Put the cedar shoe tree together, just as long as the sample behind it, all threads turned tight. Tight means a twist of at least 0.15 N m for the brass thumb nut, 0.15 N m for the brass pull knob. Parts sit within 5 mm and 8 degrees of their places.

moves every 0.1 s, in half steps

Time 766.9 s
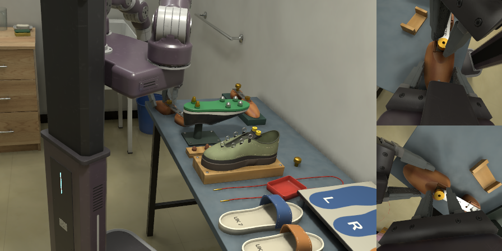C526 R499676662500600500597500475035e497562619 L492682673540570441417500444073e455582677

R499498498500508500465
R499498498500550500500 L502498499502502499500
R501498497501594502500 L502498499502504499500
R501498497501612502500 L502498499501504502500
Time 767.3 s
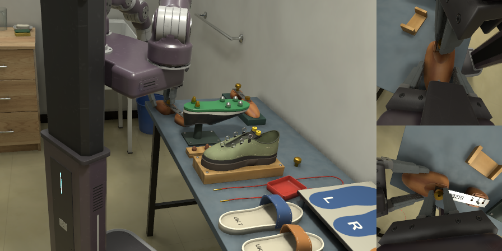C526 R499676662500600500581500441022e497562619 L492682674539570441416500445073e456582677

R501498497500614500500 L501498497501504502500
R499498498498614501500
R499498498501616502500
R499498498501618502500
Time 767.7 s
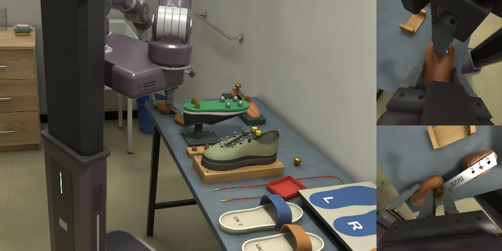C526 R499676662501600500505500400022e497562619 L493682674538571440415500447073e456582677

R499498498501616502500 L499498498
R501500497501616502500
R501500497501616502500
R501500497501618502500
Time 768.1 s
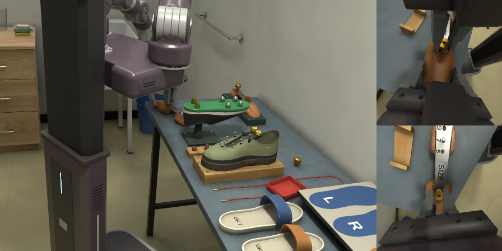C526 R499676662500600500425500434022e497562620 L493682674538571440416500447073e456582677

R499500498501614502500
R499500498501616502500
R501500497501616502500
R501500497501616502500
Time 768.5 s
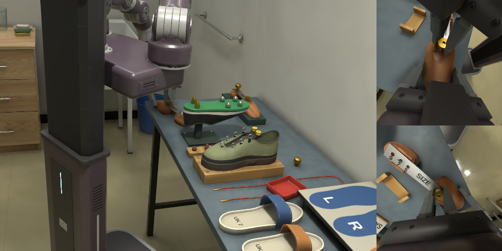C526 R498676662500600500401500516022e497563620 L493682674538571440416500447073e456582677

R501500497501616502500
R501500497501616502500
R501500497501616502500
R501500497501616502500
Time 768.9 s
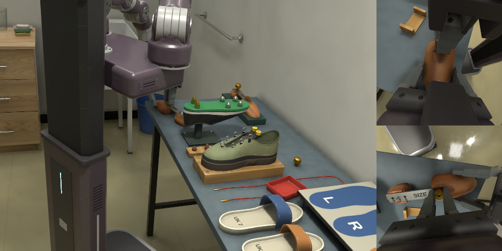C526 R499676662500600500450500587022e497563620 L493682674538571440416500446073e456582677

R499500498501616502500
R499500498501616502500
R501500497501616502500
R501500497501616502500
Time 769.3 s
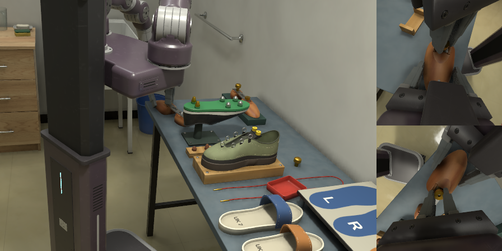C526 R499676662500600500536500593022e497563620 L493682674538571440416500446073e456582677

R499500498500616500500
R499500498500616500500
R501498497501608502500
R501498497501566502500
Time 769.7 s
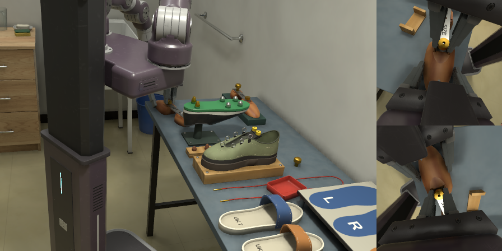C526 R499676662500600500594500533022e497563620 L493682674538571440416500447073e456582677

R499498498502522499500
hold
R499498498500500500500
hold
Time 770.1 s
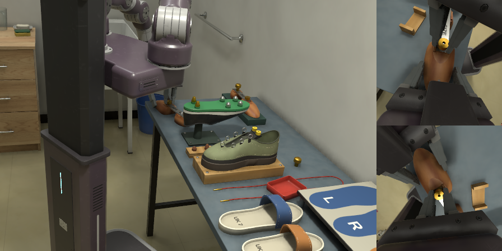C526 R498676662500600500597500523022e497563620 L493682674538571440416500447073e456582677

R501498497
R501498497503492501513
R501498497502450499500
R501498497499406498500
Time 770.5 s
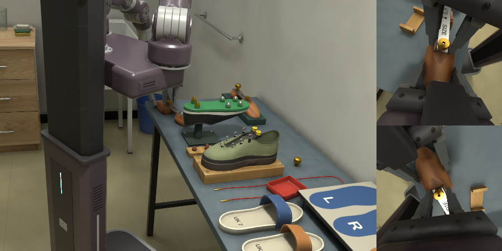C526 R499676662500600500592500539035e497562620 L493682674538571440415500447073e456582677

R499498498500388500500
R499498498502384499500
R501498497502384499500
R500498496500382500500
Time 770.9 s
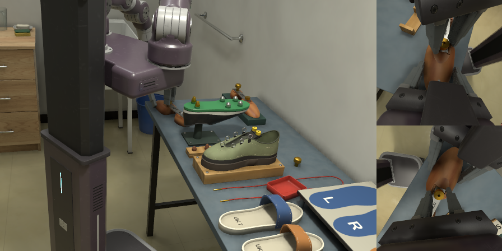C526 R499676662500600500528500596035e497562620 L493682674538571440415500447073e456582677

R500498496500386500500
R499498498502386499500
R499498498501384497500
R501498497499384498500
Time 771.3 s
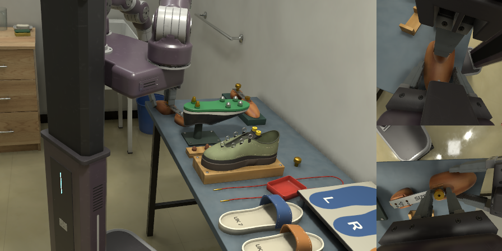C526 R498676662500600500444500583035e497562620 L493682674538571440415500447073e456582677

R501498497500382500500
R501498497500384500500
R500498496501386497500
R498498496502384499500
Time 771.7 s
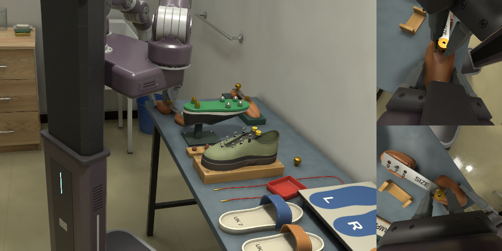C526 R499676662500600500400500509035e497562620 L493682674538571440415500447073e456582677

R499498498500382500500
R501498497499384498500
R501498497501384497500
R499498498502384499500
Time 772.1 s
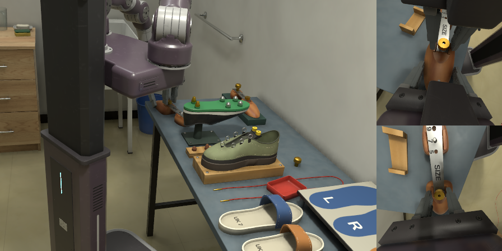C526 R499676662500600500423500436035e497563620 L493682674538571440416500447073e456582677

R499498498500384500500
R501498497500386500500
R501498497502384499500
R501498497502382499500
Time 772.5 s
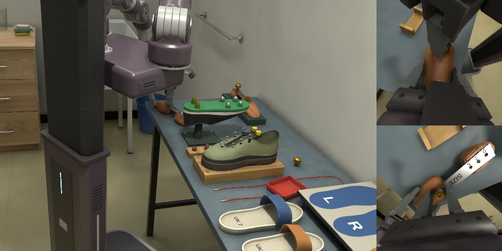C526 R499676662500600500514500401035e497563620 L493682674538571440415500447073e456582677

R498498496502386499500
R498498496502386499500
R501498497501384497500
R501498497501392497500
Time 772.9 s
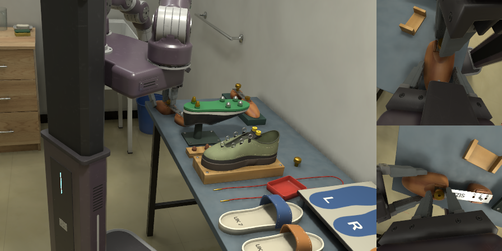C526 R499676662500600500586500448035e497563620 L493682674538571440415500447073e456582677

R501498497500434500500
hold
hold
hold
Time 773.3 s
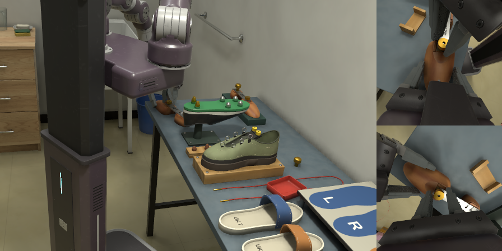C526 R499676662500600500597500475035e497563620 L493682674538571440415500447073e456582677

R499498498500550500465
R499498498500598500500 L499496498500498500500
R498498496501614502500
R498498496501616502500 L498498496500498500500
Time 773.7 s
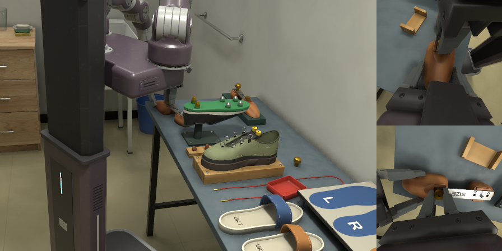C526 R498676662500600500567500426022e497563620 L492682674538571441416500446073e456582677

R501498497500616500500
R501498497498616501500
R499498498501616502500
R499498498501616502500
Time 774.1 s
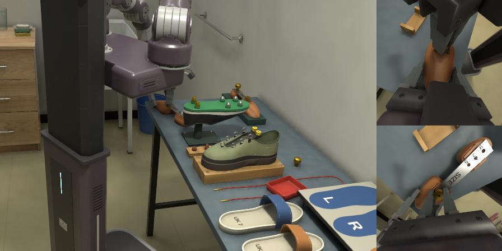C526 R499676662501600500484500401022e497563620 L492682674539571441416500445073e456582677

R499498498501616502500
R501500497501618502500
R501500497501616502500
R501500497501616502500
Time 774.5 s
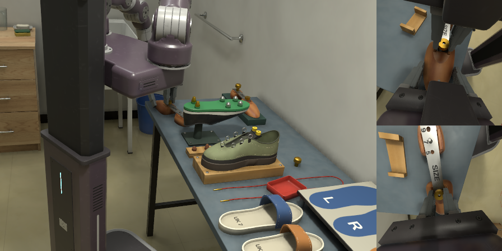C526 R498676662500600500413500451022e497563620 L492682674539571441416500445073e456582677

R501500497501616502500
R501500497501616502500
R502500499501616502500
R502500499501616502500
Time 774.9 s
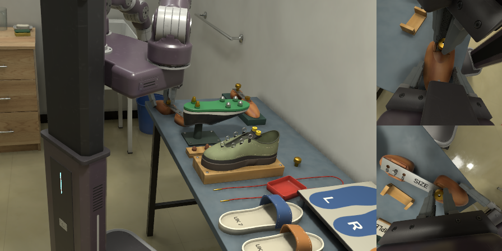C526 R498676662500600500407500537022e497563620 L492682674539571441416500445073e456582677

R502500499501616502500
R501500497500616500500
R501500497500616500500
R499500498501616502500
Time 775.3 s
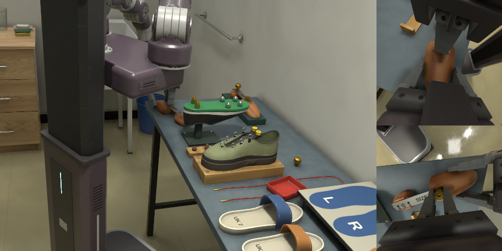C526 R498676662500600499471501596022e497563620 L492682674539571441416500445073e456582677

R501500497503616501500
R501498497502614499500
R501500497500616500500
R499498498501616502500
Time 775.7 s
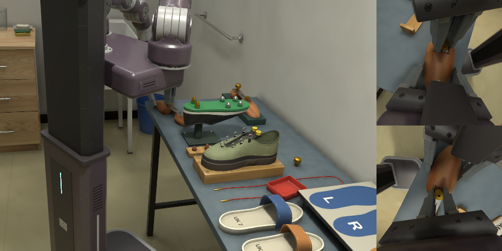C526 R499676662500600499556500583022e497563620 L492682674539571441416500445073e456582677

R499498498501616502500
R499498498500608500500
R499498498500568500500
hold
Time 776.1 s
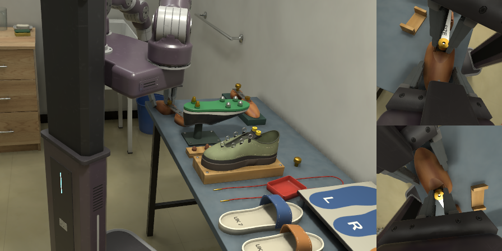C526 R498676662500600499597500524022e497563620 L492682674539571441416500445073e456582677

hold
R501498497
R501498497502492499513 L501498497
R501498497502452499500
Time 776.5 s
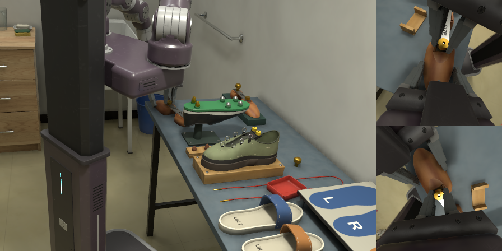C526 R499676662500600500597500526035e497563620 L492682674539571441416500445073e456582677

R499498498500406500500
R499498498500386500500
R501498497502386499500
R500498496502384499500
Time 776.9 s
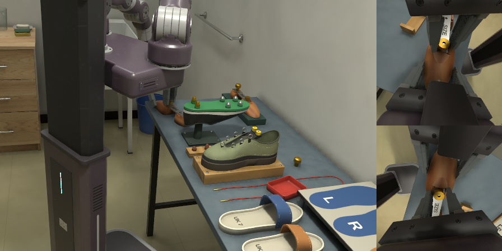C526 R499676662500600500550500586035e497563620 L492682674539571441416500445073e456582677

R500498496500384500500
R501498497499384498500
R501498497501384497500
R499498498500384500500
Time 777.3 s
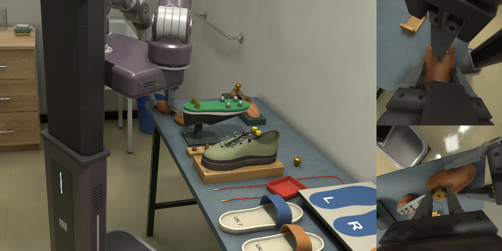C526 R499676662501600500464500593035e497563620 L492682674539571441416500445073e456582677

R499498498500384500500
R501498497500384500500
R501498497502384499500
R499498498502384499500
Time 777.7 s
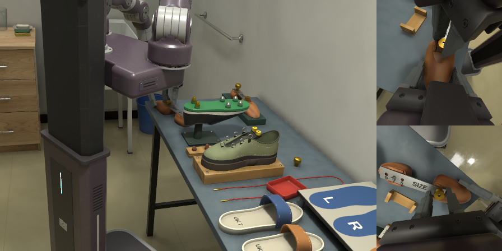C526 R499676662500600500405500531035e497563620 L492682674539571441416500445073e456582677

R498498496501382497500
R500498496501384497500
R501498497499384498500
R501498497500386500500
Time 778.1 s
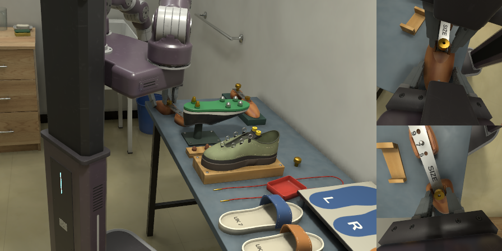C526 R499676662500600500417500444035e497563620 L492682674539571441416500445073e456582677

R499498498500386500500
R501498497502382499500
R501498497502384499500
R499498498501384497500
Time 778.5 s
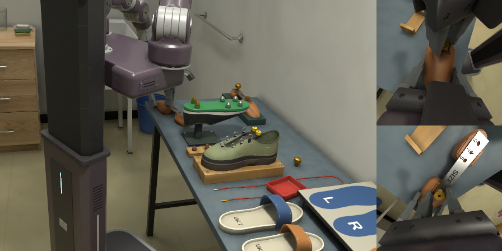C526 R499676662500600500480500402035e498563620 L492682674539571441416500445073e456582677

R499498498501384497500
R501498497502386499500
R500498496500392500500
R500498496500434500500
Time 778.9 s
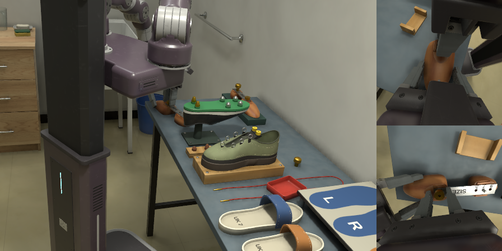C526 R499676662500600500570500429035e497563620 L492682674539571441416500445073e456582677

R499498498
hold
R501498497500500500500
R501498497
hold
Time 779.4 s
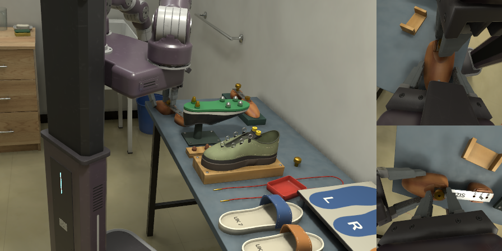C526 R499676662500600500577500436035e497563620 L492682674539571441416500445073e456582677

R499498498502508499465 L501498497500500500495
R499498498500542500500 L498498496500498500500
R499498498500580500500
R501498497500596500500 L500498496500498500500
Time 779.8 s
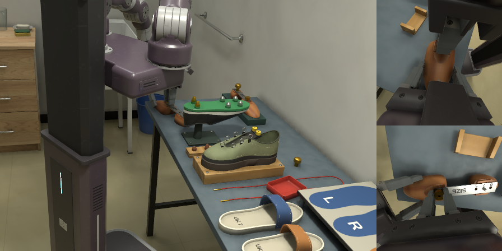C526 R498676662500600500553500415023e497563620 L492682674539571441417500444071e455582677

R501498497501600502500 L500498496500498500496
R499498498501602502500
R499498498500602500500
R499498498500600500500
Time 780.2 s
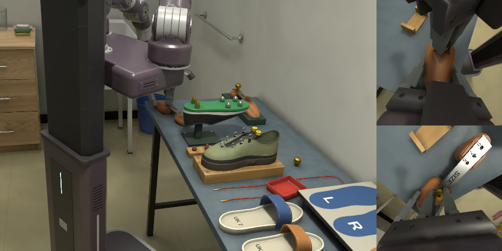C526 R498676662500600500479500402023e497563620 L492682674540571441417500444071e455581677

R501498497501600502500
R501498497501600502500
R501498497501600502500
R499498498501600502500
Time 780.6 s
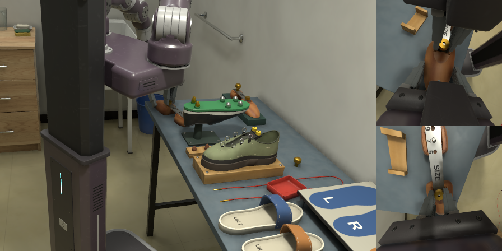C526 R499676662500600500417500445022e497563620 L492682674540571441417500444071e455581677

R499498498501600502500
R499498498499598503500
R499498498499600503500
R501498497501602502500
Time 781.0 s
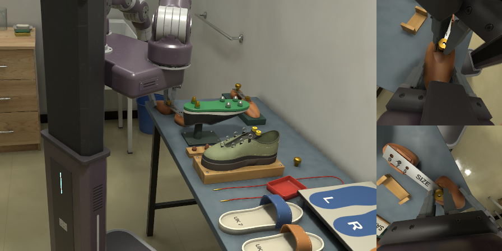C526 R498676662500600499401501517022e497563620 L492682674539571441417499444071e455581677

R501498497501602502500
R502498499501602502500
R502498499500604500500
R502498499500604500500
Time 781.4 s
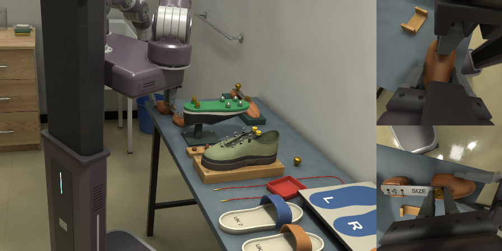C526 R499676662500600499441501581024e497563620 L492682674539571441417500444070e455581677

R499498498503602501500
R497498499503602501500
R498498501500600500500
R499498503501604502500
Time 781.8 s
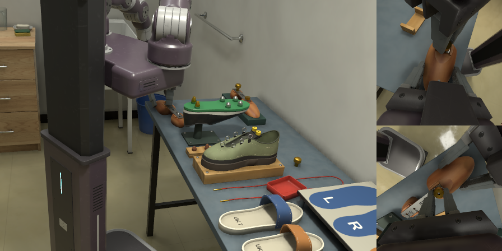C526 R499676661500600499513501599024e497563620 L492682674539571441417500445071e455581677

R500498504503604501500
R500496504502602499500
R500496504502594499500
R502496504503560501500
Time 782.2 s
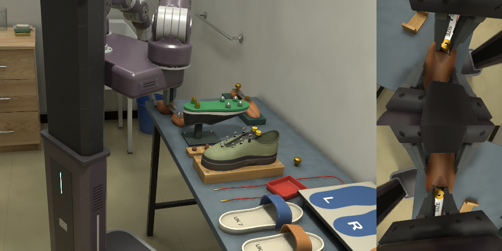C526 R498676662500600499577501563024e497563620 L492682674540571442417500444071e455581677

R503496503503522501500
hold
hold
R503498501504500498524
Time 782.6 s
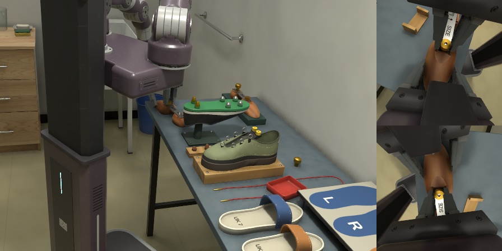C526 R498676662499600499583501556024e497563620 L493682674540571442418500443070e455581677

hold
hold
hold
R498496496
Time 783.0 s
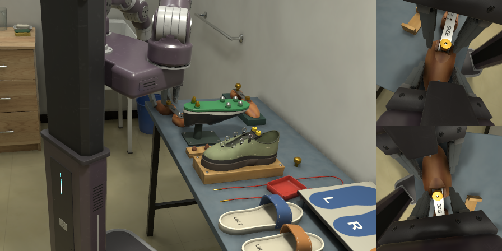C526 R499676662500600500583500556048e497563620 L492682674540571441418500443070e455581677

R502486495
R507474492
R522454481
R538432468
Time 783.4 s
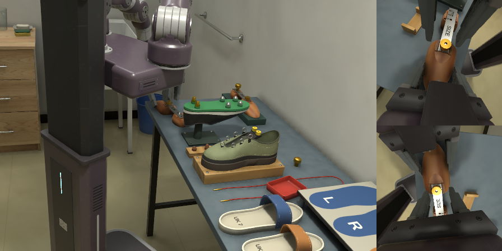C526 R501671661500600501583500556048e499556619 L492682674540570441418500443070e455581677

R555422456
R563424450497500499500
R570428447
R575432442
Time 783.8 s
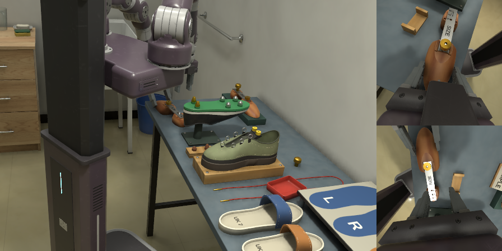C526 R514654651500600501583500556048e507538612 L492682674540570441417500444070e455581677

R578440439
R581446437497496499500
R583454436497482499500
R588462432499468498500
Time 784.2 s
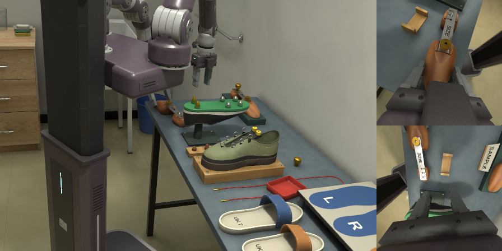C526 R532642638500600501579500561048e518525603 L492682674540570441417500444070e455581677

R588470432499456498500
R592476430497444499500
R592482430497438499500
R593488430499436498500
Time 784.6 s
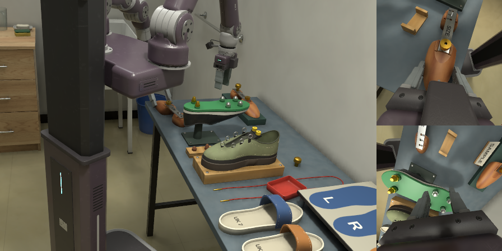C526 R551637624499600501550500587048e530520592 L492682674540570441417500444070e455581677

R593496430498436496500
R593502428498436496500
R592508430499436498500
R592514430499436498500
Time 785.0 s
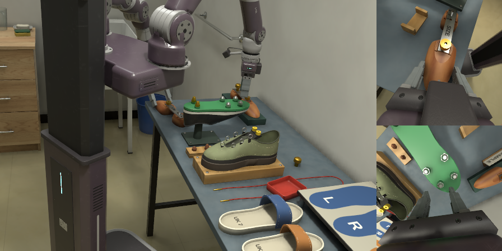C526 R571638609499600501503499600048e542521583 L492682674540571441417500444070e455581677

R592522430498436496500
R590528431498434496500
R589536434499436498500
R585544436499438498500
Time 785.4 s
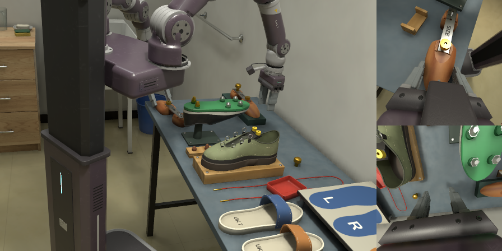C526 R591644594499600501456499590048e555529575 L492682674539571441417499444070e455581677

R580552438498436496500
R577558441498436496500
R573566443498436496500 L499500498
R570572447498436496500
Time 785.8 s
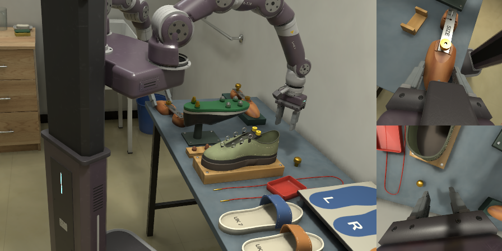C526 R608657582499600500419499559048e566545568 L492682673539571441417499444070e455581677

R566572451499438498500
R557572455499442498500
R542558466500456496500
R526538480500472496500
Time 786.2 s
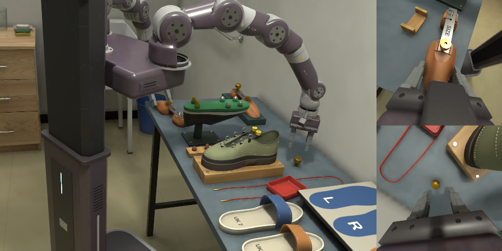C526 R620672573499600500402499522048e572565562 L492682673539571441417499444070e455581677

R513518490501484497500
R502506495
hold
R497498499499500498500
